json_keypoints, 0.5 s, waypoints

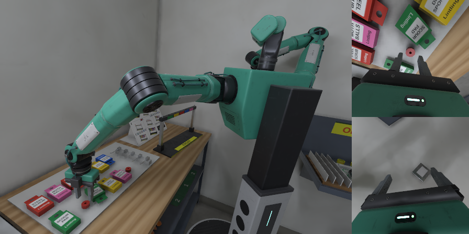R 361 -284 551, 25 -78 -57, 25 63 -74, 110. L -12 781 68, 0 0 -100, -37 -93 0, 43. Base. Camera -608 605 608, 91 -27 -31, -25 -96 9
{"right": {"points": [330.8, -191.0, 620.2, 344.6, -325.1, 599.2, 377.6, -243.7, 503.4]}, "left": {"points": [-11.7, 781.0, 187.5, -23.4, 752.4, 67.4, -0.1, 810.4, 67.6]}, "base": [0.0, 0.0, 0.000]}

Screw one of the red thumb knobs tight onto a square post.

{"right": {"points": [331.0, -190.7, 620.7, 344.8, -324.8, 599.6, 377.9, -243.3, 503.9]}, "left": {"points": [-10.8, 781.0, 145.5, -22.5, 751.8, 25.5, 0.1, 810.2, 25.4]}, "base": [0.0, 0.1, 0.001]}
